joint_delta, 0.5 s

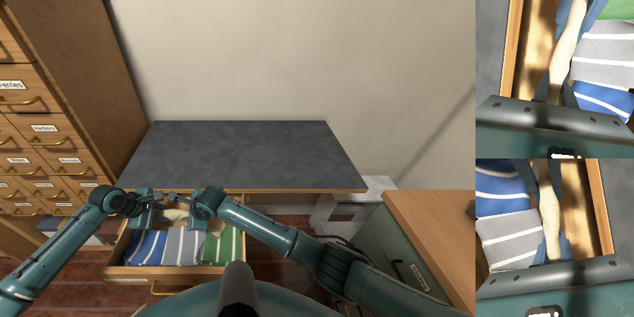R joints 37 -3 -64 76 27 -62 -32, 458 155 813, 32 44 -84, 93 0 36, 19. L joints 10 38 -20 101 51 -70 -73, 463 241 813, 34 -34 -88, -93 1 -36, 22. Torso joints 445. Base. Head 0 42. Camera 113 0 1379, 74 0 -67, 0 -100 0

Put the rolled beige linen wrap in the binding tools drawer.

R507483496451502528482496 L510491494463500521477496 B500500500
